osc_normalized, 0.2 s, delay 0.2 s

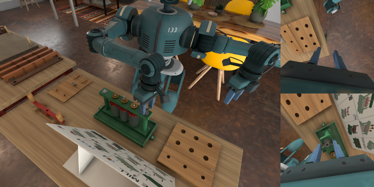R 473 79 997, 1 -1 -100, 92 -40 1, 37. L 308 385 1030, 1 0 -100, -77 64 -1, 41. Base. Camera 846 181 1475, -66 -24 -72, -38 92 5

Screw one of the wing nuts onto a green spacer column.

[0.000, -0.002, -0.012, 0.000, 0.000, 0.000, 1.00, 0.000, 0.000, 0.000, 0.000, 0.000, 0.000, 0.26, 0.000, 0.000, 0.000]
